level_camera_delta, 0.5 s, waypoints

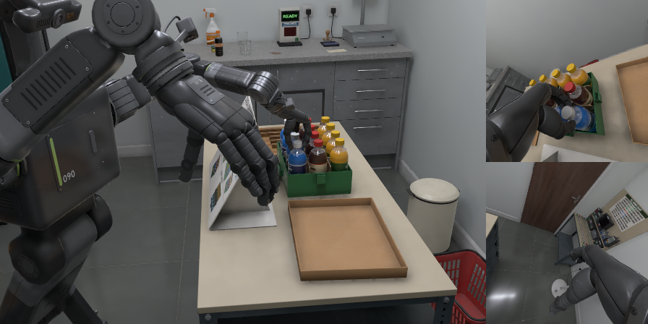R -31 272 523, 0 100 0, 92 0 -38, 96, tips 15 -12 123, 21 106 124, 4 106 125, -13 107 122, -28 104 102. L 143 566 1308, 1 100 0, -87 1 -50, 27, tips 14 -26 124, 23 -68 126, 6 -68 125, -11 -43 56, -22 -42 50. Base. Camera 731, -2 43 90, 100 4 0

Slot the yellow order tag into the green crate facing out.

R500500500 L500421506500521501513t501507500i501494500m500495500r500502510l501503508 B500500500
